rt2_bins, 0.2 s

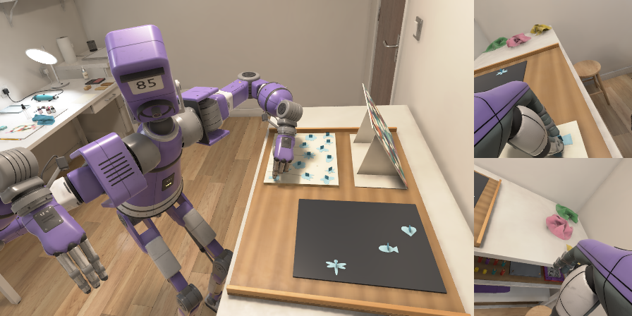R 316 -367 1117, 0 0 -100, 100 0 0, 96, tips 15 -12 123, 21 106 124, 4 106 125, -13 107 122. L 298 265 919, -19 -20 -96, -63 77 -4, 0, tips 15 -37 125, 16 -56 126, 7 -44 66, -10 -42 58. Camera 850 -426 1587, -61 57 -55, 74 66 -13

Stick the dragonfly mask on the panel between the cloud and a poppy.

0 128 128 128 128 128 128 0 128 128 128 128 128 128 128 128 128 128 128 128 128 128 136 128 128 128 234 128 130 128 128 126 128 128 128 131 128 129 132
